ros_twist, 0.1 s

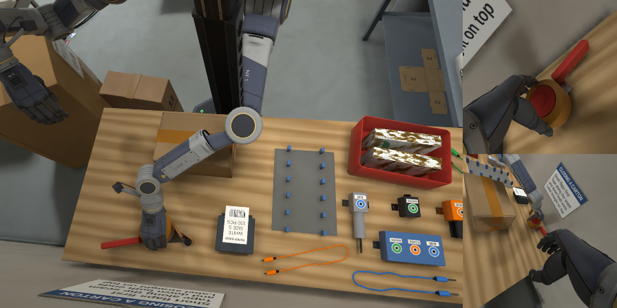R 419 -301 316, 0 0 -100, 64 76 0, 51, tips 15 14 124, 21 79 125, 4 79 125, -12 80 121, -27 82 110. L 659 3 49, 2 1 -100, -99 -12 -2, 96, tips 10 7 124, 23 -113 121, 5 -107 126, -13 -99 123, -27 -100 105. Base. Camera 622 299 926, -30 -14 -94, -27 96 -5

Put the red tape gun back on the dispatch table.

right_twist: {linear: {x: 0.000, y: 0.000, z: 0.000}, angular: {x: 0.00, y: 0.00, z: 0.00}}
right_gripper: {position: 0.044}
right_thumb: {thumb_x: 0.000, thumb_y: 0.022, thumb_z: 0.000}
right_index: {index_x: 0.000, index_y: -0.012, index_z: 0.000}
right_middle: {middle_x: 0.000, middle_y: 0.000, middle_z: 0.000}
right_ring: {ring_x: 0.000, ring_y: -0.011, ring_z: 0.000}
right_little: {little_x: 0.000, little_y: 0.000, little_z: 0.000}
left_twist: {linear: {x: -0.005, y: 0.005, z: -0.021}, angular: {x: -0.05, y: 0.05, z: 0.00}}
left_gripper: {position: 0.096}
left_thumb: {thumb_x: 0.000, thumb_y: 0.036, thumb_z: -0.006}
left_index: {index_x: 0.005, index_y: -0.025, index_z: -0.011}
left_middle: {middle_x: 0.000, middle_y: -0.027, middle_z: -0.010}
left_ring: {ring_x: 0.000, ring_y: -0.015, ring_z: -0.001}
left_little: {little_x: 0.000, little_y: 0.000, little_z: 0.000}
cmd_vel: {linear: {x: 0.000, y: 0.000}, angular: {z: 0.00}}
